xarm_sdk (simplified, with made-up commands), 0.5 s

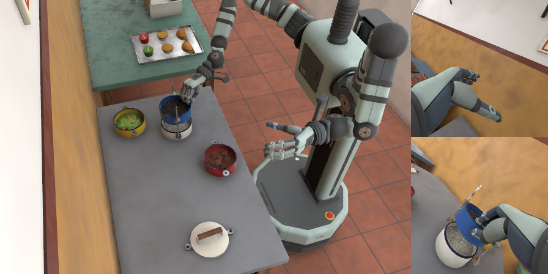R 547 -134 124, 39 35 -85, 81 31 50, 0, tips 12 31 104, 18 44 105, 3 41 103, -12 41 102. L 458 362 439, 90 -44 1, -43 -88 -21, 81, tips 13 10 103, 18 -89 104, 3 -89 105, -11 -90 102. Base. Camera 793 920 1158, -19 -63 -75, -96 28 0
right.set_servo_cartesian([547.0, -134.4, 123.7, 149.9, -9.5, 116.4])
right.set_gripper_position(0)
right.move_thumb(12.2, 31.1, 103.6)
right.move_index(18.3, 43.5, 104.7)
right.move_middle(3.5, 41.5, 102.9)
right.move_ring(-11.9, 41.3, 101.9)
left.set_servo_cartesian([458.5, 361.5, 439.5, -88.1, -77.9, -118.1])
left.set_gripper_position(850)
left.move_thumb(12.6, 10.3, 103.3)
left.move_index(17.8, -89.0, 104.3)
left.move_middle(3.4, -89.5, 105.3)
left.move_ring(-10.6, -90.1, 102.1)
base.move(0.0, 0.0, 0.0)

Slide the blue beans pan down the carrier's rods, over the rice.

right.set_servo_cartesian([547.1, -134.6, 86.1, 149.5, -9.4, 116.3])
right.move_thumb(14.1, 59.8, 88.7)
right.move_index(16.3, 28.4, 96.9)
right.move_middle(3.9, 35.7, 99.5)
right.move_ring(-9.0, 32.5, 96.7)
left.set_servo_cartesian([457.7, 361.7, 439.8, -87.7, -77.9, -118.4])
